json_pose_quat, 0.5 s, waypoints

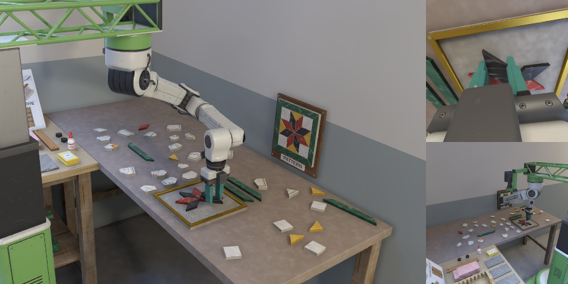R 539 -205 54, 0 0 -100, -100 8 0, 33. Base. Camera -487 -1238 897, 64 66 -40, 73 -68 5
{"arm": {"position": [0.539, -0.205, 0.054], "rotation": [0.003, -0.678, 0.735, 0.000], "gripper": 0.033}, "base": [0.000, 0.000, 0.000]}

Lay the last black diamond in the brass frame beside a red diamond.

{"arm": {"position": [0.541, -0.197, 0.046], "rotation": [0.003, -0.665, 0.747, 0.000], "gripper": 0.000}}
